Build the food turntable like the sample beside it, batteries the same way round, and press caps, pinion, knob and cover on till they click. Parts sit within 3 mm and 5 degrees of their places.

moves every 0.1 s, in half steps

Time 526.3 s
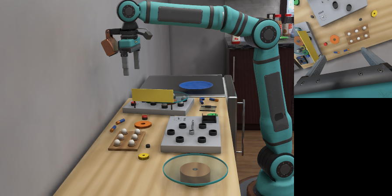C516 R479570587500600500469500405110

R503498501
R502500499
R503506497
R505522482
R509542461
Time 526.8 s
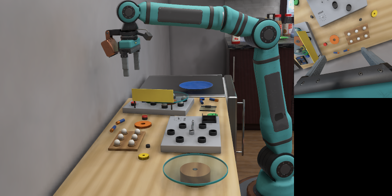C516 R479571586500600500469500405110

R513566431
R518584400500500500497
R521602371
R523614350498498501478
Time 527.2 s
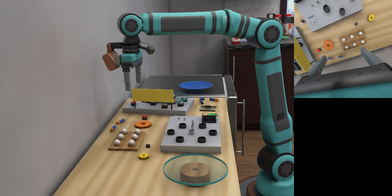C516 R481584572500600501469501405107

R523622339
R524626335498498501472
R524624339
R523618348498500501484
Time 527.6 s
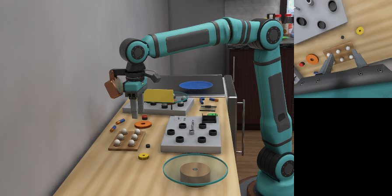C516 R485605545500600501470501405058

R522604369
R518590396
R513568429
R508548460
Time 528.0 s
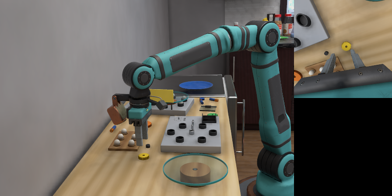C516 R487621526500600500470500405048

R505528482
hold
hold
hold
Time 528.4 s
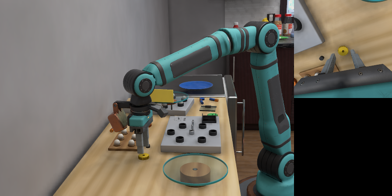C516 R488625524500600500470500405048

hold
hold
hold
R503494503
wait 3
R503496501
hold
hold
R502506499
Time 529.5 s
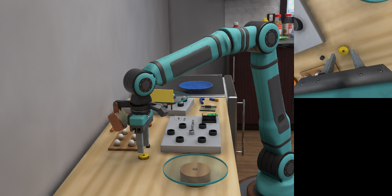C516 R488625524500600500470500405048

R502518499
R502530499501498502500
R503534501
R501530502
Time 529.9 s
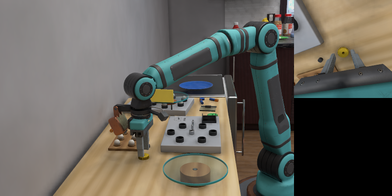C516 R488629524500600500471500404048

R501522502500500500500
R502514501
R502506501500500500460
R502500501500500500460
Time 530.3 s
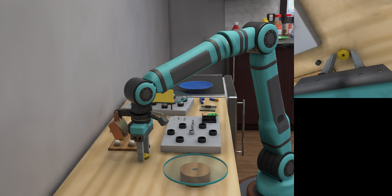C516 R488632524500600500471500404048

R502498501500500500460
R502498501500500500490
R502498499500500500490
R502498499500500500490
hold
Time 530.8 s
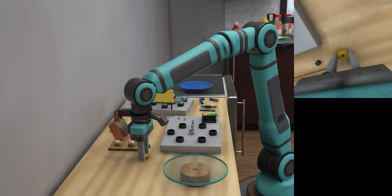C516 R488632524500600500471500404033

hold
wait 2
R511472509
R520444519
R543414537501498502500
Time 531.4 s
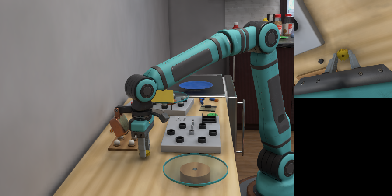C516 R489628525500600500471500404033

R563406556501496502500
R589430579500492500500
R608460597500492500500
R621486609500490500500
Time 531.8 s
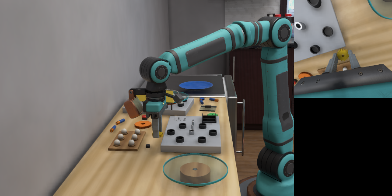C516 R501618536499600500474500403033

R628496612500490500500
R628498614502490500500
R623500610502490500500
R610502598502492500500
